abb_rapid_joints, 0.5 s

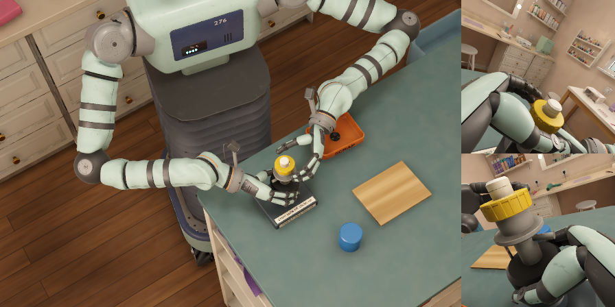R joints 48 38 -52 108 -146 34 -101, 476 58 95, -15 89 -42, 99 17 0, 62, tips 12 3 104, 17 77 105, 3 79 105. L joints 45 64 -47 127 28 -28 139, 476 62 184, 7 -96 -26, -100 -8 1, 65, tips 13 -1 104, 18 -78 105, 3 -78 105. Torso joints 241. Camera 1239 -251 1565, -51 12 -85, 34 94 -7
T_ROB_R: MoveAbsJ [47.8,37.6,-51.6,108.2,-146.0,33.7,-101.3], vmax, fine, tool0;
T_ROB_R: g_MoveTo 62.5;
T_ROB_R: Set_thumb [12.3,2.7,104.3];
T_ROB_R: Set_index [17.1,76.9,105.2];
T_ROB_R: Set_middle [3.4,78.6,104.9];
T_ROB_L: MoveAbsJ [45.1,64.2,-47.1,127.1,27.8,-27.7,139.0], vmax, fine, tool0;
T_ROB_L: g_MoveTo 64.7;
T_ROB_L: Set_thumb [12.6,-0.7,104.2];
T_ROB_L: Set_index [17.8,-77.5,105.4];
T_ROB_L: Set_middle [3.1,-78.4,104.7];
Set_torso [241.1];

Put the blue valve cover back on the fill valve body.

T_ROB_R: MoveAbsJ [47.9,37.4,-51.7,108.2,-146.1,34.0,-101.2], vmax, fine, tool0;
T_ROB_R: g_MoveTo 47.5;
T_ROB_R: Set_thumb [17.5,54.3,88.4];
T_ROB_R: Set_index [16.9,41.5,99.2];
T_ROB_R: Set_middle [4.1,58.2,102.0];
T_ROB_L: MoveAbsJ [57.8,76.5,-55.5,123.7,41.8,-25.9,134.7], vmax, fine, tool0;
T_ROB_L: g_MoveTo 70.0;
T_ROB_L: Set_thumb [12.6,2.3,104.2];
T_ROB_L: Set_index [17.8,-80.5,105.4];
T_ROB_L: Set_middle [3.1,-80.4,104.7];
